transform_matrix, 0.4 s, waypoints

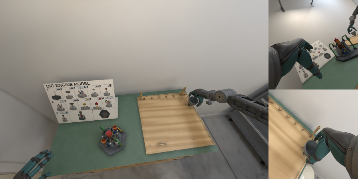R 586 -503 83, 1 -1 -100, 98 18 0, 52, tips 15 1 124, 15 93 126, 6 44 74, -10 40 66. L 299 376 149, 64 -42 -64, -55 34 -76, 96, tips 15 12 123, 21 -106 124, 4 -106 125, -13 -107 122. Base. Camera 235 -9 723, 62 -8 -78, -12 -99 0
right matrix: -0.179 0.984 0.006 0.586 0.984 0.179 -0.006 -0.503 -0.007 0.005 -1.000 0.083; gripper: 0.052; thumb: 0.015 0.001 0.124; index: 0.015 0.093 0.126; middle: 0.006 0.044 0.074; ring: -0.010 0.040 0.066
left matrix: -0.544 -0.547 0.637 0.299 -0.839 0.342 -0.423 0.376 0.014 -0.765 -0.644 0.149; gripper: 0.096; thumb: 0.015 0.012 0.123; index: 0.021 -0.106 0.124; middle: 0.004 -0.106 0.125; ring: -0.013 -0.107 0.122
base: 0.000 0.000 0.000

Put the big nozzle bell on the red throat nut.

right matrix: -0.180 0.984 0.006 0.586 0.984 0.180 -0.006 -0.503 -0.007 0.005 -1.000 0.082; gripper: 0.045; thumb: 0.015 0.006 0.124; index: 0.015 0.089 0.126
